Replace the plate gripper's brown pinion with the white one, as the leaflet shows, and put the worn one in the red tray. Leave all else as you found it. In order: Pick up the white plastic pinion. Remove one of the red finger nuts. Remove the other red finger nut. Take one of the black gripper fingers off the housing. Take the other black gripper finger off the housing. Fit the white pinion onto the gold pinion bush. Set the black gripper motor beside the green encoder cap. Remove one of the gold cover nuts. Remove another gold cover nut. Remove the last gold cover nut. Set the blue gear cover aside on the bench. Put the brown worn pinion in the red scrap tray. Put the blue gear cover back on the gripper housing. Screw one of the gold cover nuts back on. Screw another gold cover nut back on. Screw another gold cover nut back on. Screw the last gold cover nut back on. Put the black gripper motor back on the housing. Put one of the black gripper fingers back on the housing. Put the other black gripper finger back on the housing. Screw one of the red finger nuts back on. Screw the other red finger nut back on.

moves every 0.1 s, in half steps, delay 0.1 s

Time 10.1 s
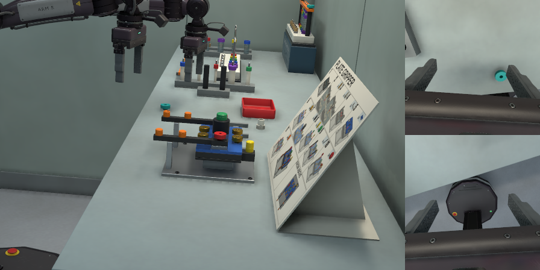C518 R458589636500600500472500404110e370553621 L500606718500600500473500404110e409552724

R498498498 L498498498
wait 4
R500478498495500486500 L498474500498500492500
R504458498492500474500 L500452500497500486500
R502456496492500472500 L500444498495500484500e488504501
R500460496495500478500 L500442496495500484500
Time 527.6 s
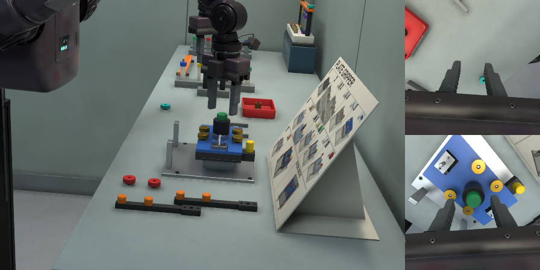C518 R518596593500600500573500432056e461510545 L509586683500600500417500444036e452510730

R491486481500472500480
R481474462500444500500
R471476438500436500500e465470461
R464486419500434500500e458472449
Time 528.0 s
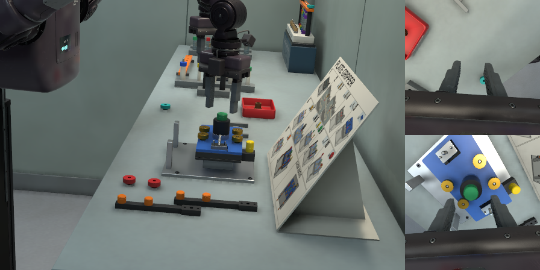C518 R517593589500600500586500448050e459508542 L509586683500600500417500444036e452510730

R461494411500434500500e454480442
R461498409500436500500e452486444
R459502409500436500500e450488448
R459504409500434500500e450494448
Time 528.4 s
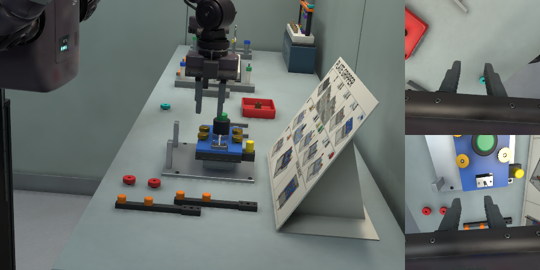C518 R509592570500600500600500496036e448502529 L509586682500600500417500444036e452510730

R459506409500434500500e454512442
R459510409500434502500
R461518411500434500500e458524449
R460524413500434500500e458530449
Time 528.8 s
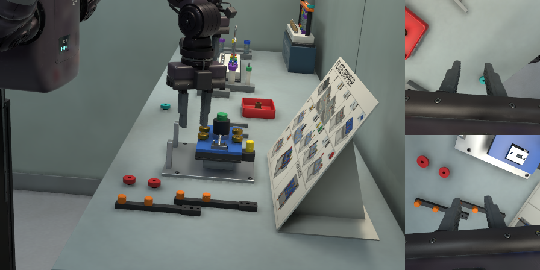C518 R500593550500600501589500545036e436503516 L509586682500600500417500444036e452510730

R462534415498434500500e462538451
R464544421498436500500e467544455
R469560431500436500500e475550460
R474572446500434500500e485560465
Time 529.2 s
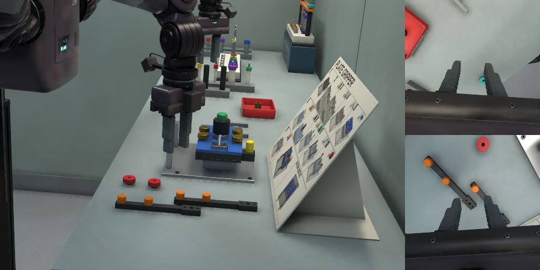C518 R493601532500600500557500582036e426512504 L509586682500600500417500444036e452510730

R483572465498434500500e496556474
R491564481498438500500e507548484
R496538494500462498500
hold
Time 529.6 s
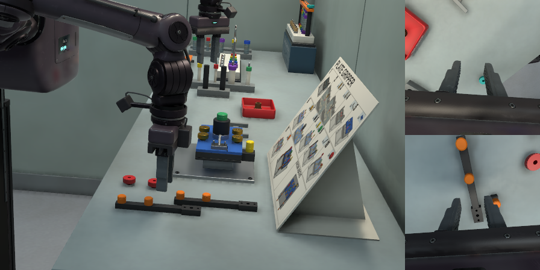C518 R489617523499600500511500599036e424524498 L509586682500600500417500444036e452510730

hold
hold
hold
hold
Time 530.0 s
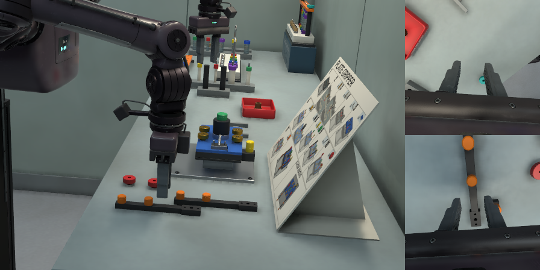C518 R489618523500600500506500600036e423525497 L509586682500600500417500444036e452510730

R500500502
hold
hold
R498498502
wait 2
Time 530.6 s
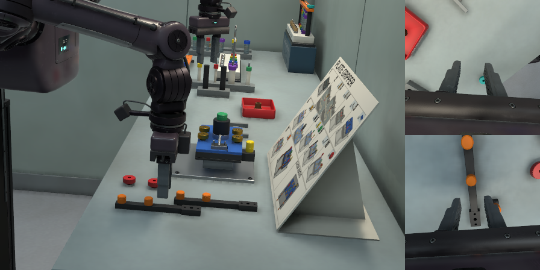C518 R489619523500600501506499600036e423525497 L509586682500600500417500444036e452510730

R498522502e512514501
R500544502e518526499
R498544500e516526499
R498530500e512524499
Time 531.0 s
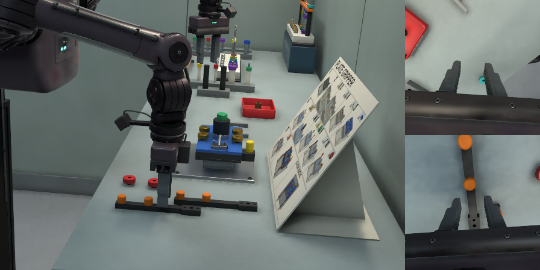C518 R489625523500600500506500600036e425528497 L509586682500600500417500444036e452510730

R498516500500498500500
hold
R498498502
hold
hold
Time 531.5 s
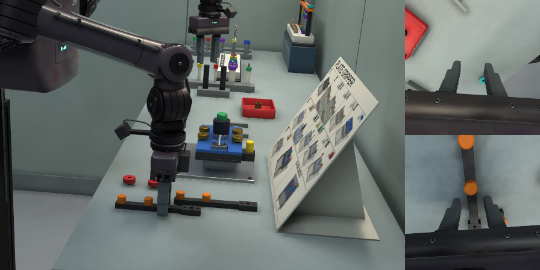C518 R489628523500600500505500600036e426531497 L509586682500600500417500444036e452510730

hold
R498498500500500500464
hold
hold
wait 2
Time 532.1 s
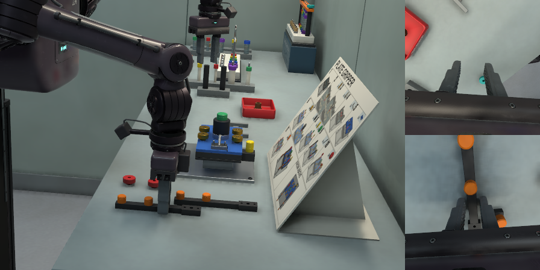C518 R489628523500600500505500600014e426531497 L509586682500600500417500444036e452510730

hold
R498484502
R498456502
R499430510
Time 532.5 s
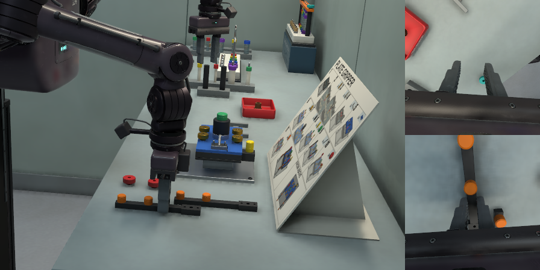C518 R489627523499600501505500600013e426531497 L509586682500600500417500444036e452510730

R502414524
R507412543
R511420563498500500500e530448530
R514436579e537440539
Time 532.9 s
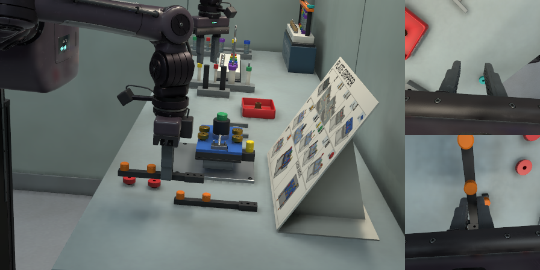C518 R490610528500600500505500600014e425525498 L509586682500600500417500444036e452510730

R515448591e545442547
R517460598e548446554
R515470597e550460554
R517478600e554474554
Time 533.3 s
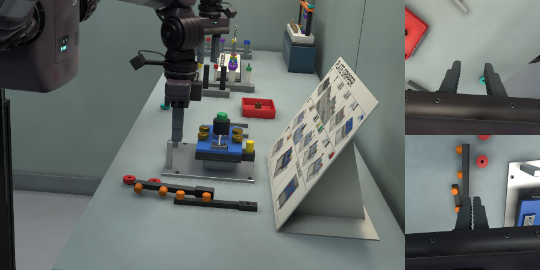C518 R494598548500600499505501600000e433512508 L509586682500600500417500444036e452510730

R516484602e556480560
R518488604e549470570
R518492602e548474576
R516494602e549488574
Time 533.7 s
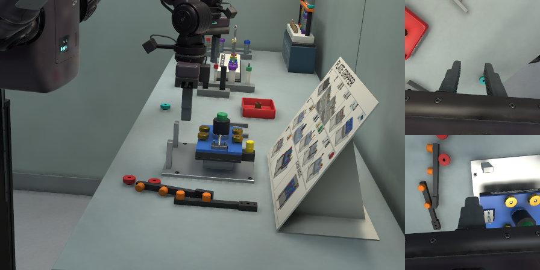C518 R498594570500600499505501600000e444506521 L509586682500600500417500444036e452510730

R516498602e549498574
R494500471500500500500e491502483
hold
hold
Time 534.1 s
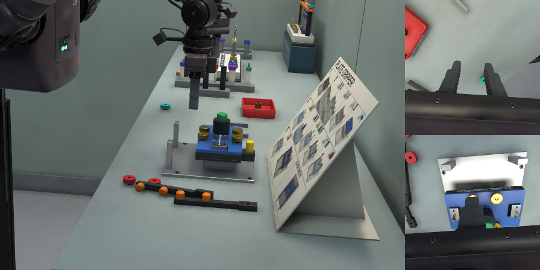C518 R501594583500600498505502600000e450504530 L509586684500600500417500444036e452510730

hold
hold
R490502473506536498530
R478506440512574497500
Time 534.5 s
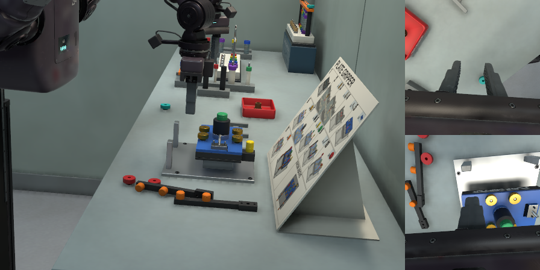C518 R499594578500600499505501600000e448504527 L509586682500600500417500444036e452510730

R470510416516588499500
R467514407518588501500e430546414
R467518409518586503500e424548424
R470522414518584505500e425556434
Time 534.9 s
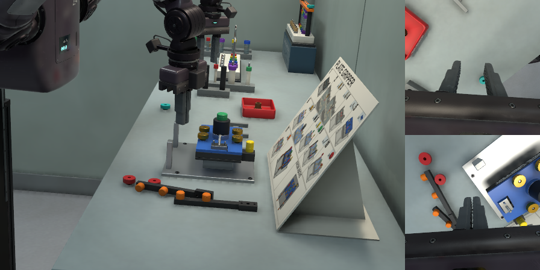C518 R494596562503599510562490578009e435513508 L509586682500600500417500444036e452510730

R472532418517584509500e428560444
R472542420519586511500e431560457
R477554432519584513500
R482562448519580515500
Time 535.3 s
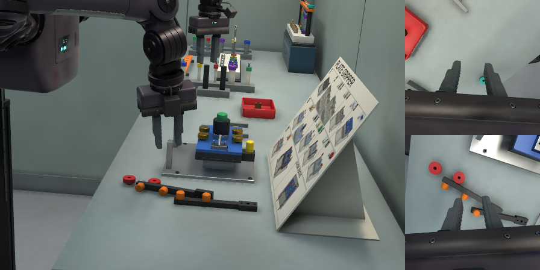C518 R489603543507597521597488521030e418527495 L509586682500600500417500444036e452510730

R490558473519564513500
R496548496517544509500
R498528502510522505500
R498508502502506500500
